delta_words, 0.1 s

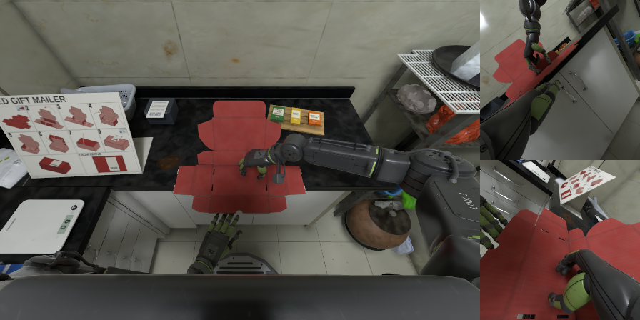R 46 601 352, -3 100 1, -94 -3 33, 42, tips 15 18 124, 24 75 125, 6 75 125, -10 40 66, -21 40 59. L -53 700 132, 13 93 35, -38 37 -85, 30, tips 55 -103 74, 27 -143 97, 5 -153 102, -17 -142 102, -40 -123 85. Base. Head 0 55. Camera 1412, 0 82 57, 100 0 0

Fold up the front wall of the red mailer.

R right 1 down 11 near 1 tipaway 0 close 1t500500500i500499500m500500500r500500500l500500500 L near 1 close 1t500500500i500501501m500500500r500497496l500499499
